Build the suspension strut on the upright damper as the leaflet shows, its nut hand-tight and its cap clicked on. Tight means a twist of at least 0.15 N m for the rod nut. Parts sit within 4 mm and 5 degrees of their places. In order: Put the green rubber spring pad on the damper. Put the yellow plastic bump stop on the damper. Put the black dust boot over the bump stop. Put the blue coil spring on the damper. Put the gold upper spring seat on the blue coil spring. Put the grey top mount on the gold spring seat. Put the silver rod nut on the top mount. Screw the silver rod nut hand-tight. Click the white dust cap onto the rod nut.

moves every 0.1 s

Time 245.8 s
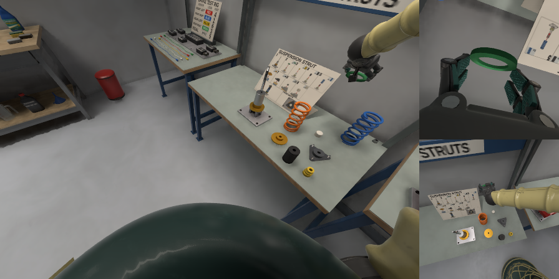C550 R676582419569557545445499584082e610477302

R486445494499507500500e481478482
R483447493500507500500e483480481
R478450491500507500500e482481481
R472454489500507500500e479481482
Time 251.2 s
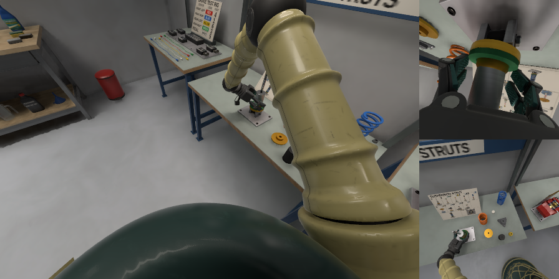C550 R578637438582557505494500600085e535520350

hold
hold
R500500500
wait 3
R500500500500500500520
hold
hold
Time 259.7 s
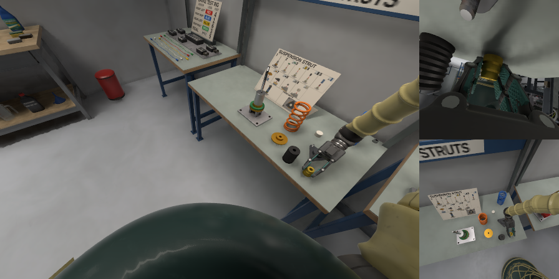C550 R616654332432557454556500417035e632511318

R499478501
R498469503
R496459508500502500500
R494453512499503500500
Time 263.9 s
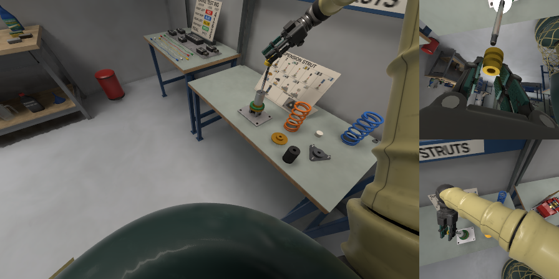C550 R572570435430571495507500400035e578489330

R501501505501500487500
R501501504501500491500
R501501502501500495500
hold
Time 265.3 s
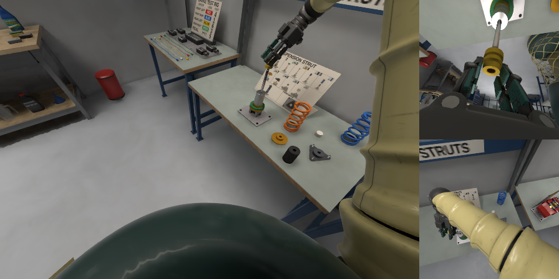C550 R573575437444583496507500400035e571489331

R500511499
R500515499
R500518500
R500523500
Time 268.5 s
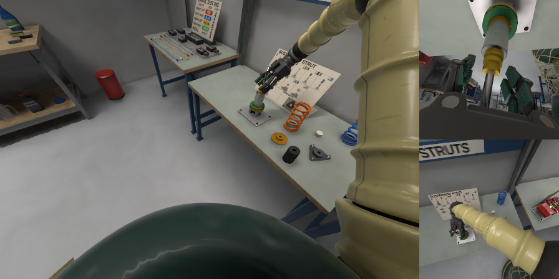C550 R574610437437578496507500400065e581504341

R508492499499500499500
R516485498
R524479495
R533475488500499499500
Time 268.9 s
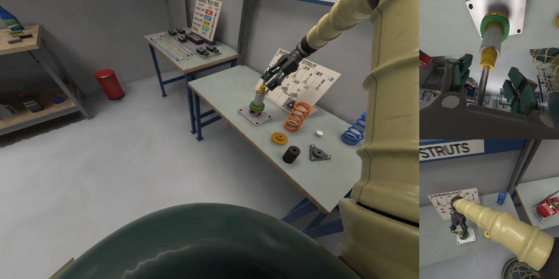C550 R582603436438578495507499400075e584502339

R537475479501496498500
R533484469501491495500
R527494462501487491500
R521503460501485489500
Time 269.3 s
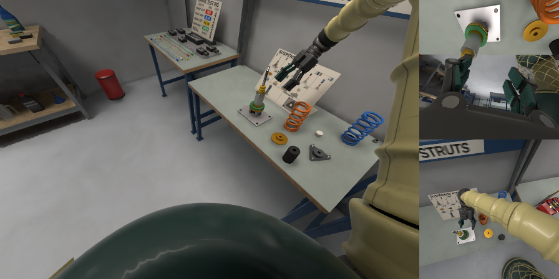C550 R596598422446584489521500402075e588493331

R515508458502484490500e486479487
R512512457503483490500
R509515458503483490500
R507517458503483489500
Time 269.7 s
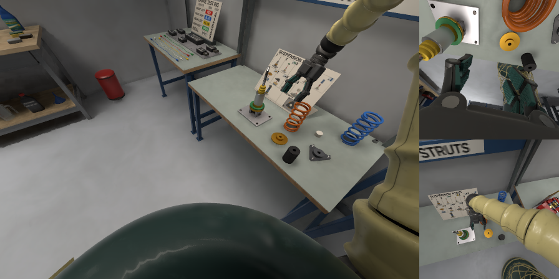C550 R601604404462591482544501410075e583484325

R505519458504484490500
R504520459505484491500
R503520459506484491500
R502521460506484491500
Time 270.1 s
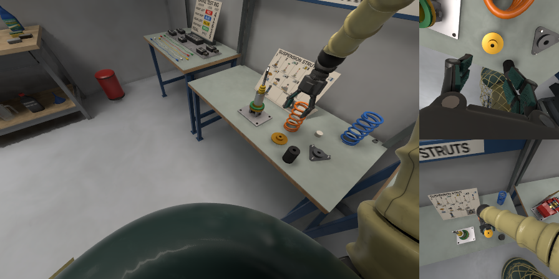C550 R602613386479596484564501423075e577476317

R500521461506484491500
R499522461507484492500
R499523461507484493500
R499523461508484494500
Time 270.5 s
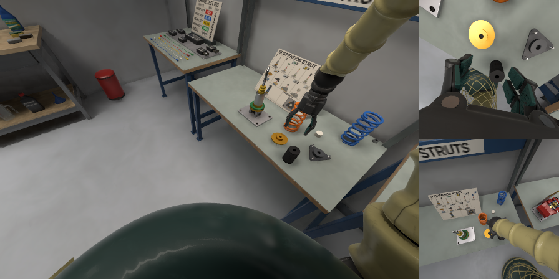C550 R602623369493599491581500441075e575470311

R499523463508485494500
R498521466506488495500
R497519469504491497500
R498513478
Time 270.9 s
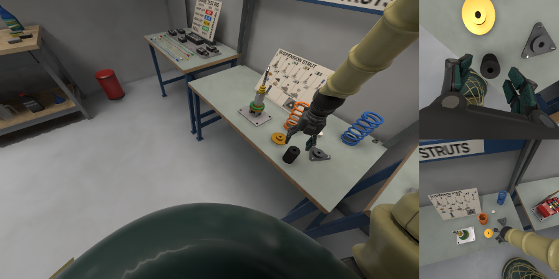C550 R601632354500600499589500455075e578467306

R499508486501499499500
R499504494
hold
R500499500
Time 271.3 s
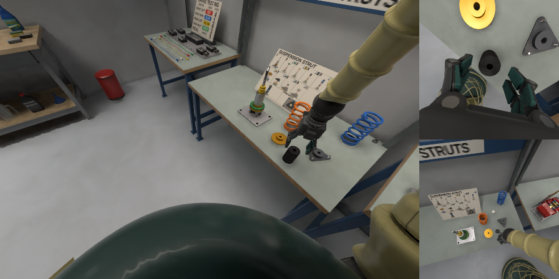C550 R601634352501600500589499455075e578468306

hold
hold
hold
R500504501
R501508501
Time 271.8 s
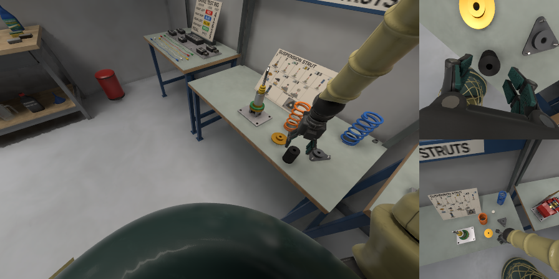C550 R601634352501600500589499455075e578468307

R501514501500499501500
R501519501
R501520500500500500500
R500518500
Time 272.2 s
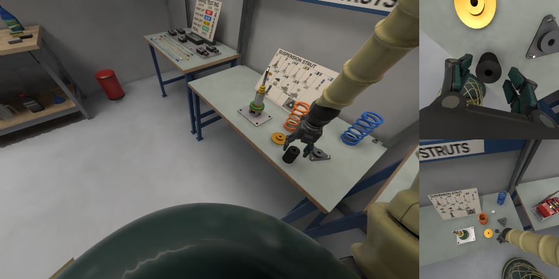C550 R601642353500600499590500456075e582473312

R499513500
R499508499
R500504499
hold
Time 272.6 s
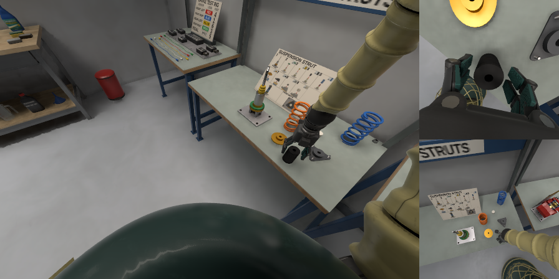C550 R601646352500600499590500456075e583476315

hold
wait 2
R499499500500500500469
hold
R500500500
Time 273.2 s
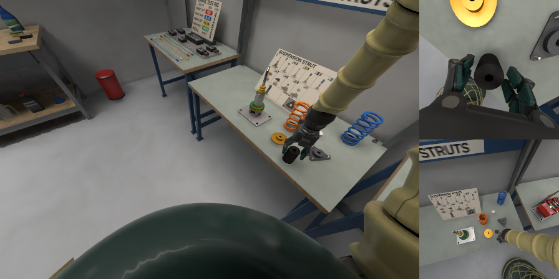C550 R601646352500600500590500456059e583476315

hold
hold
hold
R500500500500500500492
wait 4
R500495501
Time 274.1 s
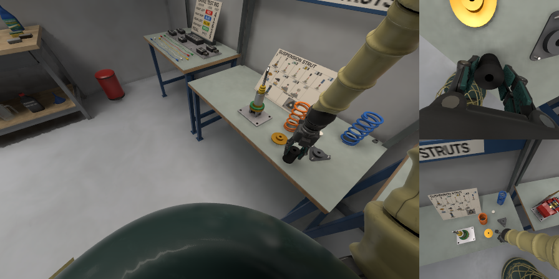C550 R601646352500600500590500456051e584476315

R499489502
R498479504
R496469508500499500500
R494461515500496500500
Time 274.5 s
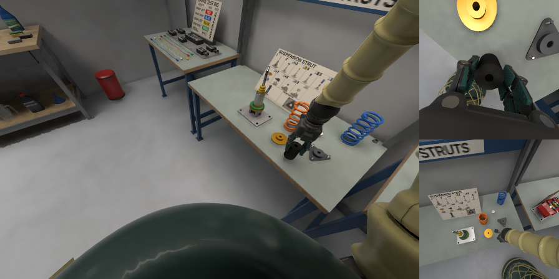C550 R601637355500600500590500456051e580470310

R492457521500492500500
R490456527500489500500
R488457530500488500500
R487459532500487500500
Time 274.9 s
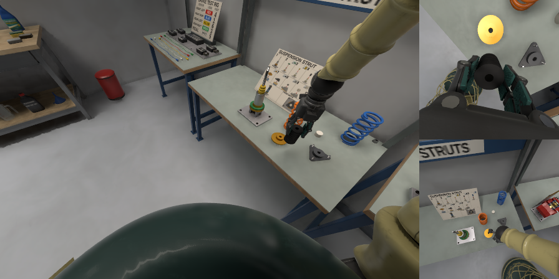C550 R597618366500600500595500470051e574463300

R487460533500487500500
R487461534500487500500
R486463535500487500500
R486464536500487500500
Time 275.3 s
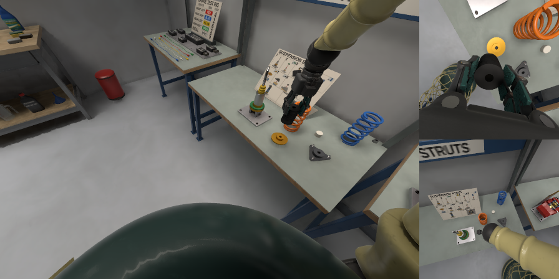C550 R591601380501600500599499490051e571460297

R486464536500487501500
R486464536500487501500
R486465537500487500500
R485466538500487500500
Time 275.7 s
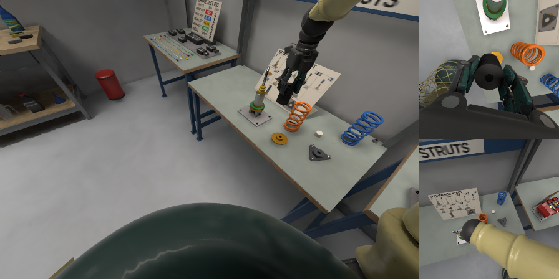C550 R585585396500600499599500510051e572461298

R485466538500487500500
R485467538501487500500
R485467539501487501500
R484469540500487501500
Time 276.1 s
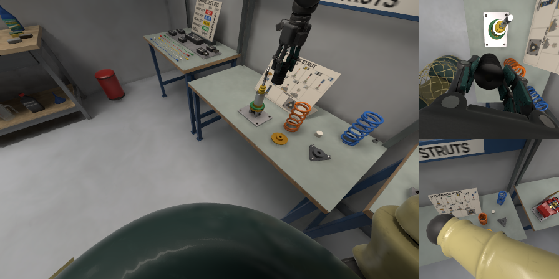C550 R579570413500600500595500530051e573465304

R484470540500487500500
R484473541501487500500
R483475542501487500500
R484483541501489500500
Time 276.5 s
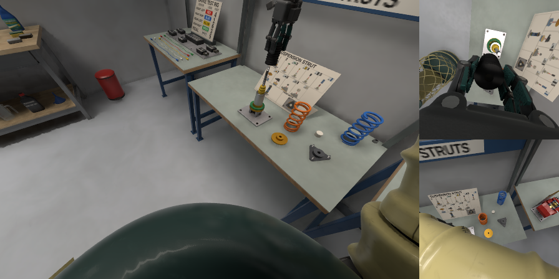C550 R573558431500600499588500548051e572473315

R485492538500492500500
R489505527500495500500
R494514516
R497514507
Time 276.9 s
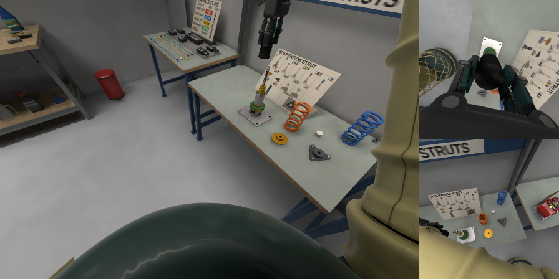C550 R568558444501600499583500555051e569482326

R498510503
R499505500
hold
R500500500
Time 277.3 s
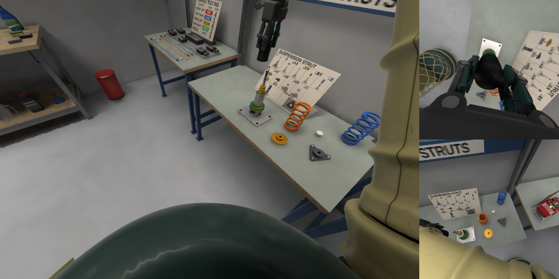C550 R568561444500600500583500555051e569483327

hold
R499500500500499500500
hold
hold
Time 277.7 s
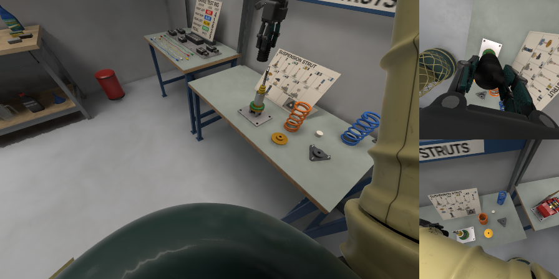C550 R568561445500600500583500556051e569483327

hold
R501500499
R504500497
R508501493
R514505487
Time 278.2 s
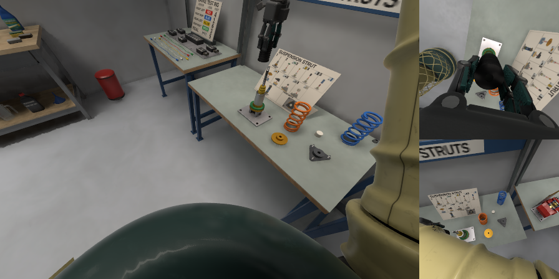C550 R570562443500600500583500556051e570482326

R518511483
R516524486
R510536492500500500500
R504540497
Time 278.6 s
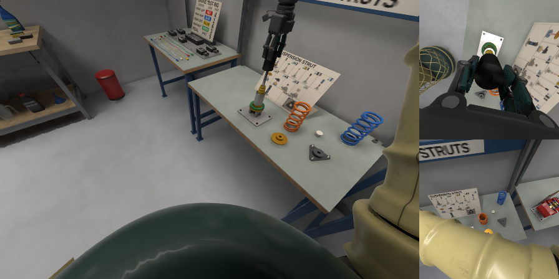C550 R576572438500600500583500556051e575481323

R501535499
R500525499
R500517499
R500512499
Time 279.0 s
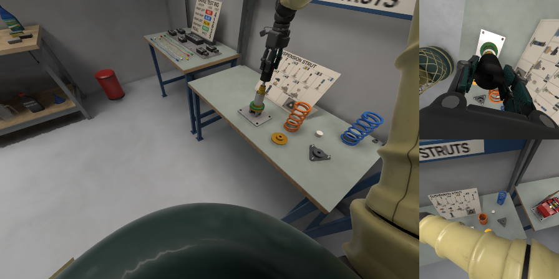C550 R576584437500600500583500556051e576484326

R499511499
R499512500
R500514500
R500518500
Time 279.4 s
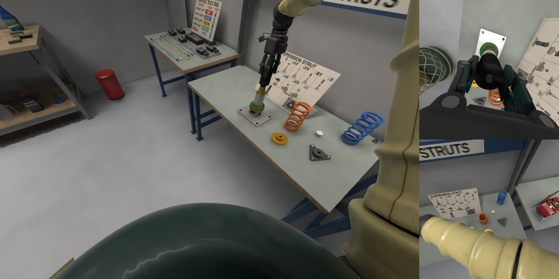C550 R576590437500600500583500556051e576485327

R500522500
R500524500
R500523500
R500517499
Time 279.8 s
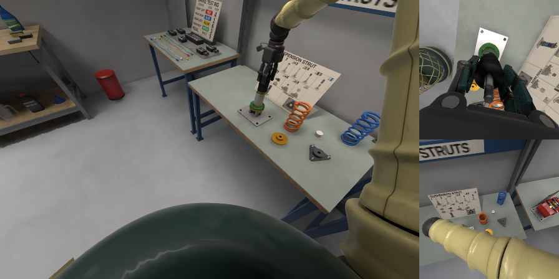C550 R576600437500600500583500556051e576489331

R500510499
R500504499
hold
R500500500
hold
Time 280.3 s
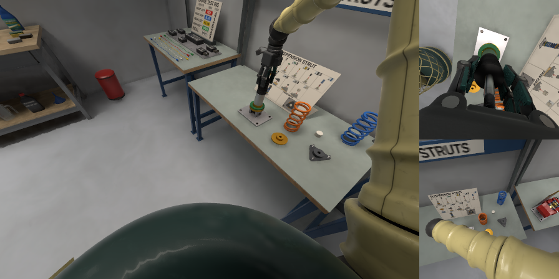C550 R576603437500600500583500556051e576490331

R500500500500500500524
hold
hold
hold
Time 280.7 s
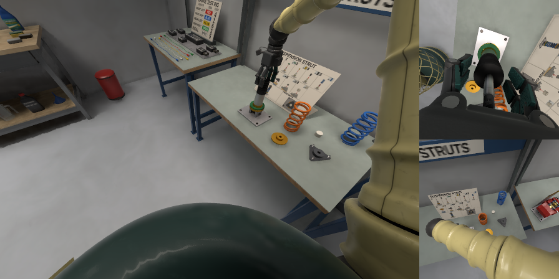C550 R576603437500600500583500556075e576490331

hold
hold
R500494499500500500531
R502488499
R508478496
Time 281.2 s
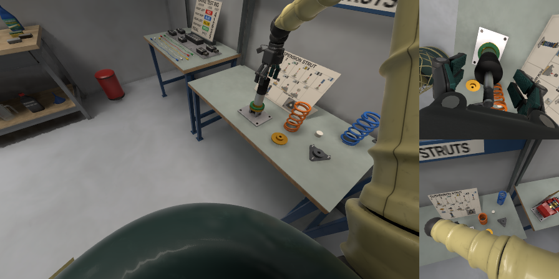C550 R577600437500600500583500556104e576489331

R516472492
R529473487
R541479482
R549488479
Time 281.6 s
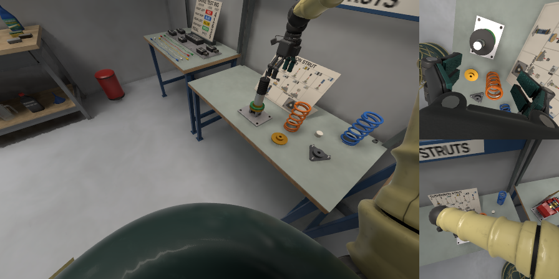C550 R591589431500600500583500556106e583483323

R550495478
R550500478
R550503478
R551505478
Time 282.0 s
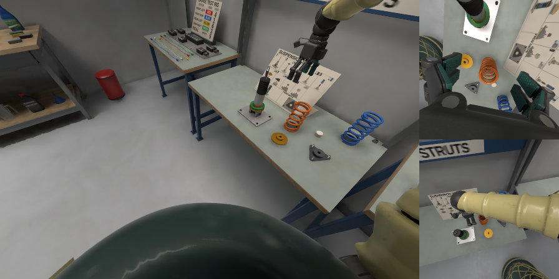C550 R613590421500600500583500556106e597480315

R550507478
R550509478
R549510478
R549511478
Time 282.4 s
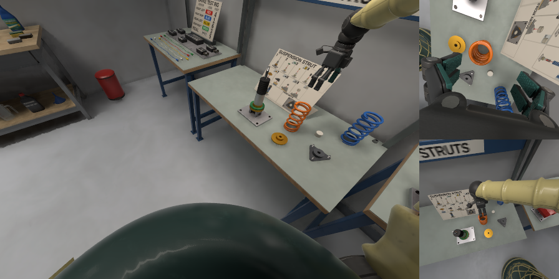C550 R635594411499600500583500556106e610481308

R549511478
R549513478
R549513479
R548513479
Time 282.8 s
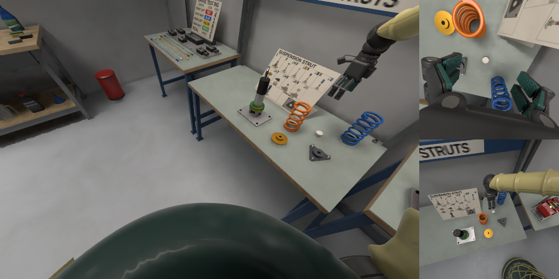C550 R656600402499600500583500556106e622484302

R549514478
R548515478
R548515478
R547515479500501499500
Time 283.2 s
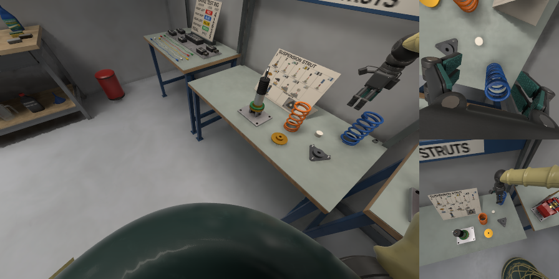C550 R678607392499600500583501556106e634490297

R546515479
R540513482
R533511485
R523508489
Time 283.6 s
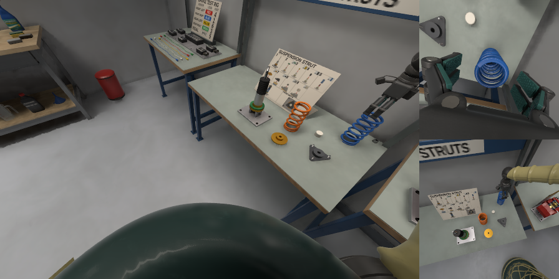C550 R694613384499600500583500555106e643496293

R513504493
R505501497
hold
hold
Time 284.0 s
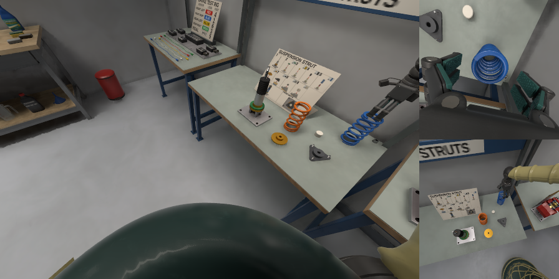C550 R697614383500600500583500555106e645498292

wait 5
R499498500
hold
R499499500
hold
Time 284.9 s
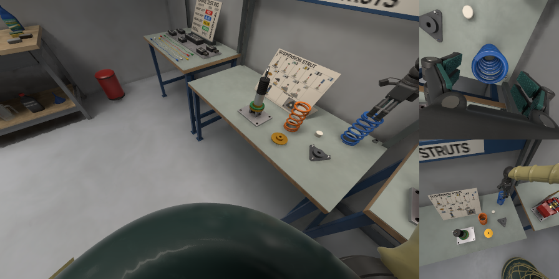C550 R697614383500600500583500555106e644498292

R499499500500502500500
R499499500500515500500
R499499500500529500500
R498499500500536500500
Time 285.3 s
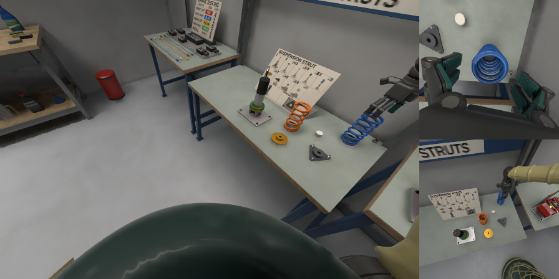C550 R697614383500600500596500528106e641497295

R499500500500535500500
R499503500500523500500
R498507501500512500500
R498512501500512500500e498504506
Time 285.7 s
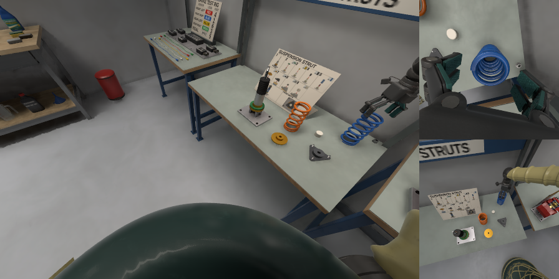C550 R696616384499600500600501496106e636496300

R498516501500515499500
R499518500500514499500
R499517500500512500500
R499514499501507500500
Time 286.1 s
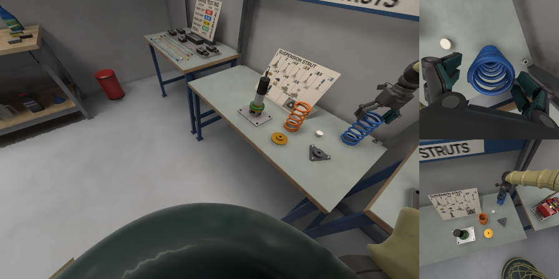C550 R696624384500600500597500476106e635499305

R499511499
R499505499500500500500
hold
hold
hold
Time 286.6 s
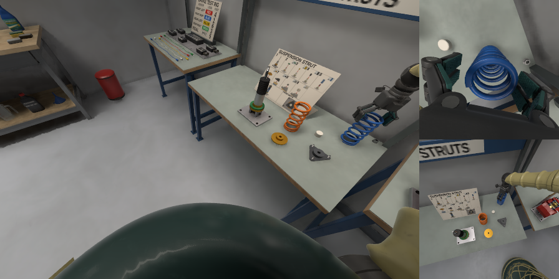C550 R696626384500600500597500475106e636500306

hold
R501500500500500500464
R503500501
hold
R500499500
